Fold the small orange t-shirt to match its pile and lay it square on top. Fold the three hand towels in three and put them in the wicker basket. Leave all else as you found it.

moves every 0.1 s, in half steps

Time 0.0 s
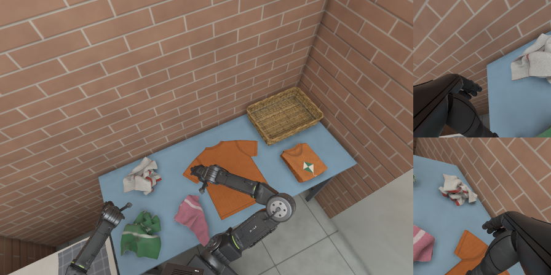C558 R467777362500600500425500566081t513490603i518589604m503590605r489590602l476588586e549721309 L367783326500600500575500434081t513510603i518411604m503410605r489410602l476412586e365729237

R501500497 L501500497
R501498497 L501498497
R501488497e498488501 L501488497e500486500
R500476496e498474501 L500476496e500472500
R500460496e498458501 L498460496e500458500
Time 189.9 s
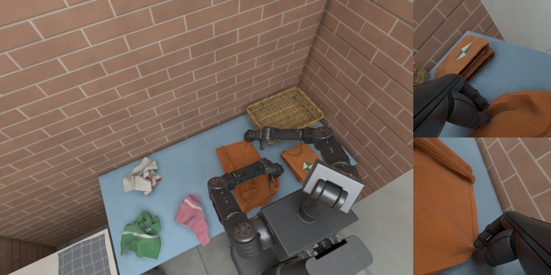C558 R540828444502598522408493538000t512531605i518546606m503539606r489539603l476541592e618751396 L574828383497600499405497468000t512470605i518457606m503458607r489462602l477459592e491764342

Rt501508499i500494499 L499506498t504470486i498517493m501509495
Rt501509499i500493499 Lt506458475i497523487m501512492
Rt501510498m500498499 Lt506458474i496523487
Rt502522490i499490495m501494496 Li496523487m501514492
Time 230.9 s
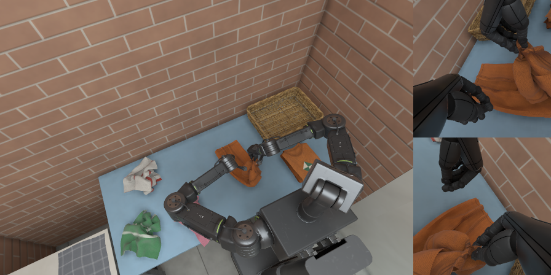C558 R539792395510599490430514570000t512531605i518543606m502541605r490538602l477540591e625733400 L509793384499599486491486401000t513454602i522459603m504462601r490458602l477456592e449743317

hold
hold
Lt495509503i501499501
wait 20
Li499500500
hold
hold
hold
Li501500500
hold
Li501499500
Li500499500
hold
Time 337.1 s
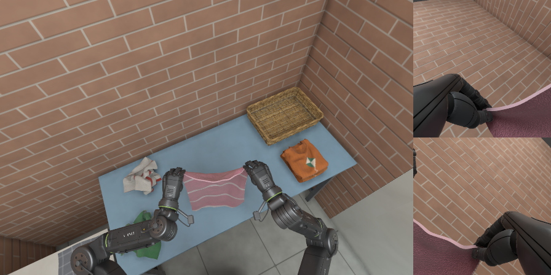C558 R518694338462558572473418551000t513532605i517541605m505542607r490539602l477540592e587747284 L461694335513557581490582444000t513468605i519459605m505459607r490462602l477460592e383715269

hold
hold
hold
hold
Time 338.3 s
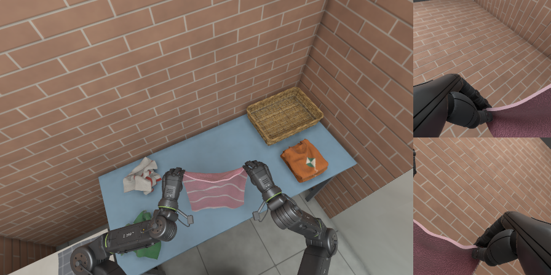C558 R518693338462557573473418551000t513532605i517541605m505542607r490539603l477540592e587747284 L460694335513557581490582444000t513468605i519459605m506459607r490462602l477460592e383715269

hold
hold
hold
hold
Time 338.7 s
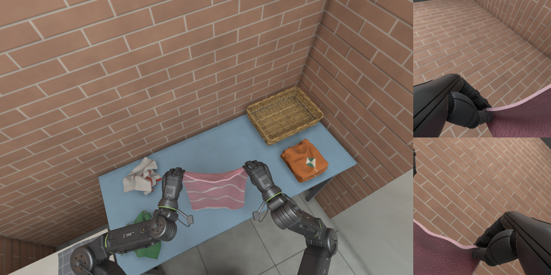C558 R518693338462557573473418551000t513532605i517541605m505542607r490539603l477540592e587747284 L460694335513557581490582444000t513468605i519459605m506459607r490462602l477460592e383715269

hold
hold
hold
hold
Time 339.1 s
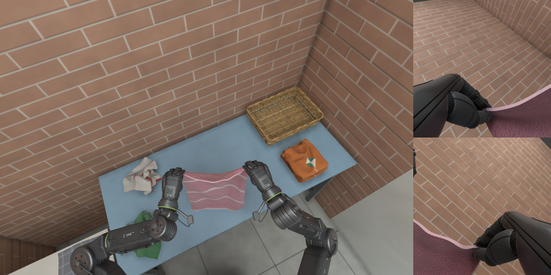C558 R518693338462557573473418551000t513532605i517541605m505542607r490539603l477540592e587747284 L460694335513557581490582444000t513468605i519459605m506459607r490462602l477460592e383715269

hold
hold
hold
hold
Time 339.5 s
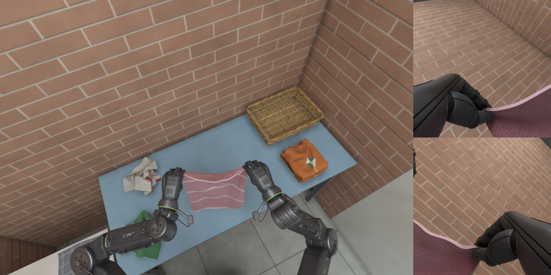C558 R518693338462557573473418551000t513532605i517541605m505542607r490539602l477540592e587747284 L460694335513557581490582444000t513468605i519459605m506459607r490462602l477460592e383715269

hold
hold
hold
hold
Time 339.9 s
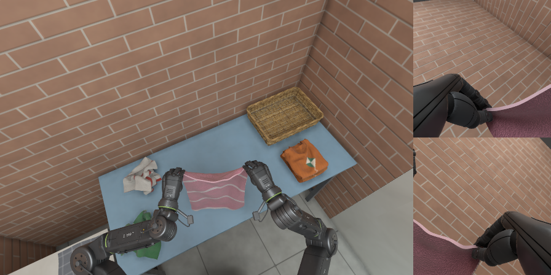C558 R518693338462557573473418551000t513532605i517541605m505542607r490539603l477540592e587747284 L460694335513557581490582444000t513468605i519459605m506459607r490462602l477460592e383715269

hold
hold
hold
hold
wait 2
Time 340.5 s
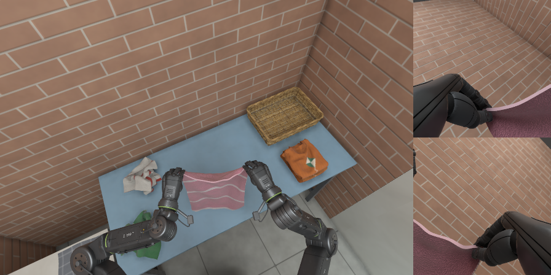C558 R518693338462557573473418551000t513532605i517541605m505542607r490539602l477540592e587747284 L460694335513557581490582444000t513468605i519459605m506459607r490462602l477460592e383715269

hold
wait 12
B502498502
B507492505
B513485510
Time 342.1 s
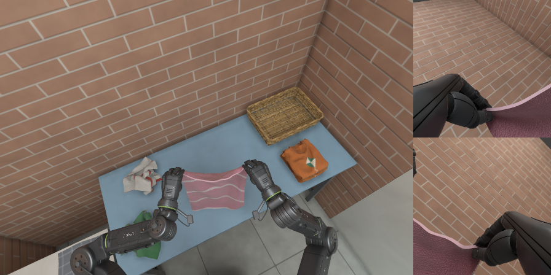C558 R517693339462557573473418550000t513532605i517541605m505542607r490539603l477540592e587747286 L460693336513557581491582444000t513468605i519459605m506459607r490462602l477460592e384715269

B519477515
B525470520
B531465524
R505502497 B535460528
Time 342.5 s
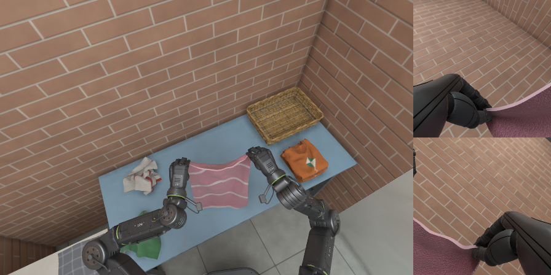C558 R522693353457557570470418549000t513532605i517541605m505542607r490539602l477540592e594747301 L466694346507557582494582443000t512468605i519459605m506459607r490462602l477460592e392716274

B539455531
B543451533
B545449535
L504502500 B546448536
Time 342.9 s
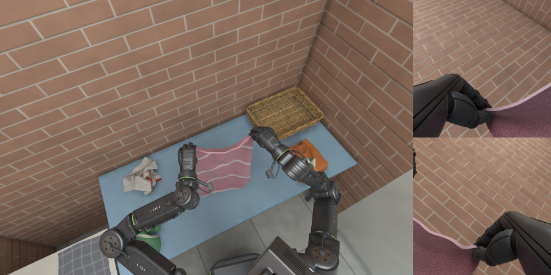C558 R527694375450557565465418546000t513532605i517541605m505542607r490539603l477540592e603747329 L471694362499557582500582443000t512468605i519459605m506459607r490462602l477460592e404716282

B547447536
B547448536
B545449536
B543452534
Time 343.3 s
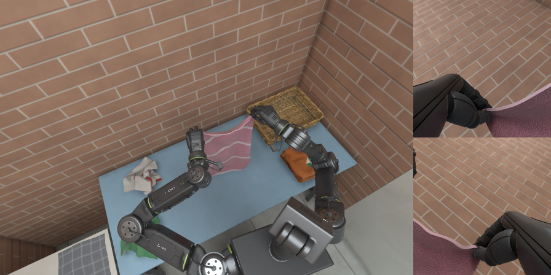C558 R529694398444557559460418542000t513532605i517541605m505542607r490539602l477540592e610747361 L475694380490557581506582443000t512468605i519459605m506458607r490462602l477460592e417715293

Rt503529486 B540455531
B536459527
B531464524
B525470520
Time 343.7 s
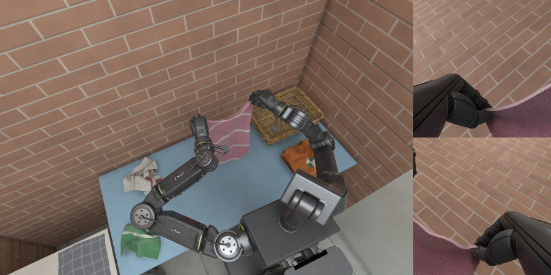C558 R530694417439557555457418538000t513532605i517541605m505542607r490539603l477540592e613747387 L477694394484557580510582444000t512468605i519459605m506458607r490462602l477460592e427715303

B519477516
B514484511
B508492506
hold
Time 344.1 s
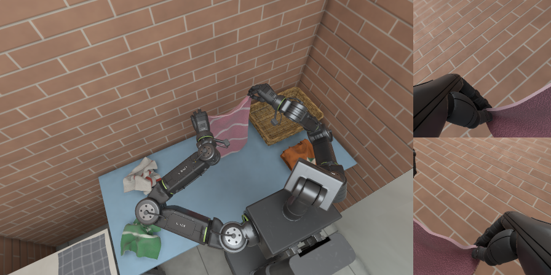C558 R529694423438557553456418537000t513533605i517541605m505542607r490539603l477540592e613747398 L477694398482557580512582444000t512468605i519459605m506458608r490462602l477460592e430715307

hold
hold
hold
hold
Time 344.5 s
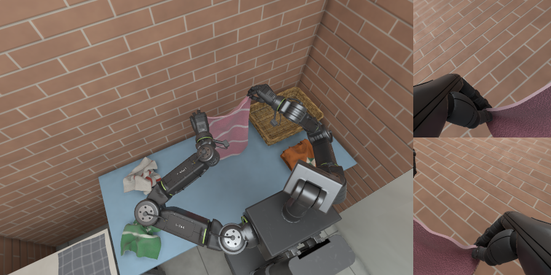C558 R529693422438557553456418537000t513533605i517541605m505542607r490539603l477540592e613747398 L477694398482557580512582444000t512468605i519459605m506458608r490462602l477460592e430715307

hold
hold
hold
hold
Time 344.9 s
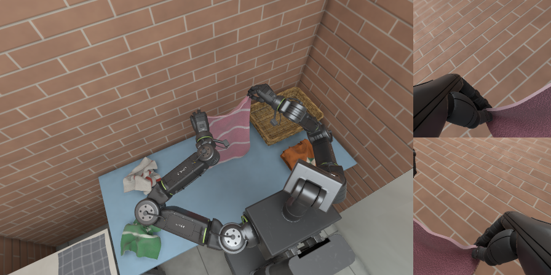C558 R529693422438557553456418537000t513533605i517541605m505542607r490539603l477540592e613747398 L477694398482557580512582444000t512468605i519459605m506458608r490462602l477460592e430715307

hold
hold
hold
hold
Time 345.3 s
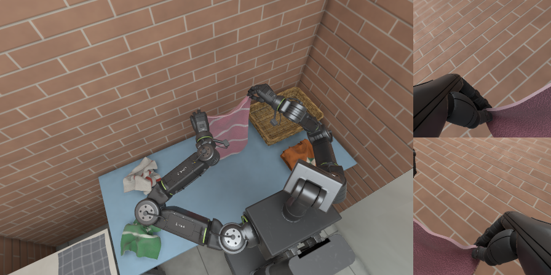C558 R529694422438557553456418537000t513533605i517541605m505542607r490539603l477540592e613747398 L477694398482557580512582444000t512468605i519459605m506458608r490462602l477460592e430715307

hold
hold
hold
hold
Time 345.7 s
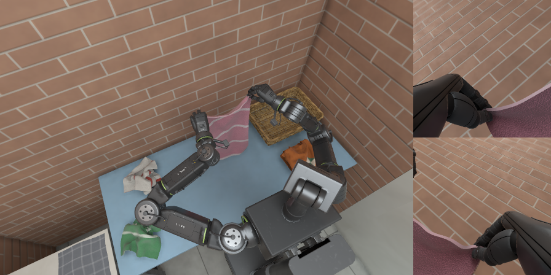C558 R529693422438557553456418537000t513533605i517541605m505542607r490539603l477540592e613747398 L477694398482557580512582444000t512468605i519459605m506458608r490462602l477460592e430715307

hold
hold
hold
hold
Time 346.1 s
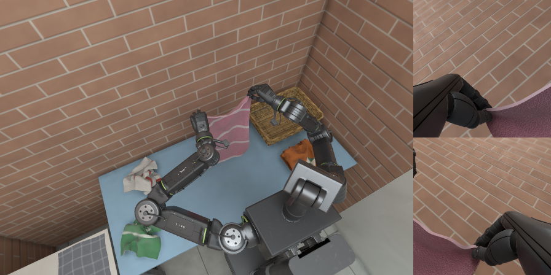C558 R529694422438557553456418537000t513533605i517541605m505542607r490539603l477540592e613747398 L477694398482557580512582444000t512468605i519459605m506458608r490462602l477460592e430715307

hold
hold
hold
hold
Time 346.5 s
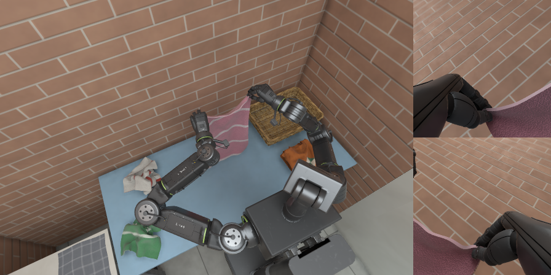C558 R529694422438557553456418537000t513533605i517541605m505542607r490539603l477540592e613747398 L477694398482557580512582444000t512468605i519459605m506458608r490462602l477460592e430715307

hold
hold
hold
hold
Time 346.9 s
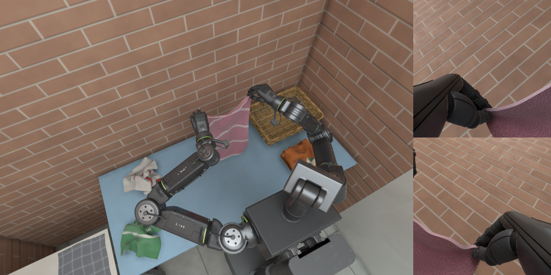C558 R529693422438557553456418537000t513533605i517541605m505542607r490539603l477540592e613747398 L477694398482557580512582444000t512468605i519459605m506458608r490462602l477460592e430715307

hold
hold
hold
hold
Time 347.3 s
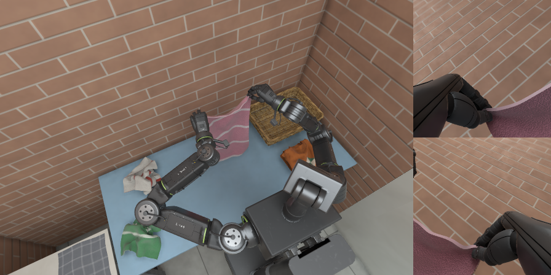C558 R529693422438557553456418537000t513533605i517541605m505542607r490539602l477540592e613747398 L477694398482557580512582444000t512468605i519459605m506458608r490462602l477460592e430715307

hold
hold
hold
hold
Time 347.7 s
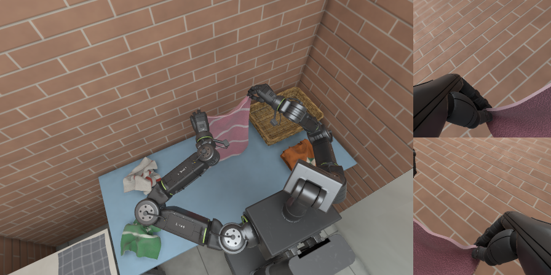C558 R529693422438557553456418537000t513533605i517541605m505542607r490539603l477540592e613747398 L477694398482557580512582444000t512468605i519459605m506458608r490462602l477460592e430715307

hold
hold
hold
hold
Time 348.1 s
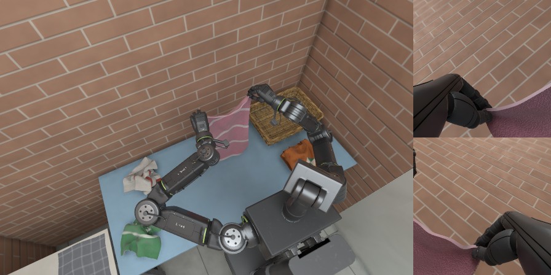C558 R529693422438557553456418537000t513533605i517541605m505542607r490539603l477540592e613747398 L477694398482557580512582444000t512468605i519459605m506458608r490462602l477460592e430715307

hold
hold
hold
hold
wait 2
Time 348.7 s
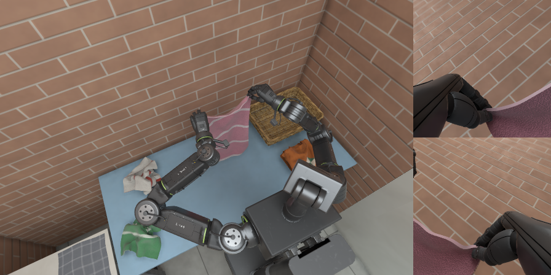C558 R529693422438557553456418537000t513533605i517541605m505542607r490539602l477540592e613747398 L477694398482557580512582444000t512468605i519459605m506458608r490462602l477460592e430715307

hold
hold
hold
hold
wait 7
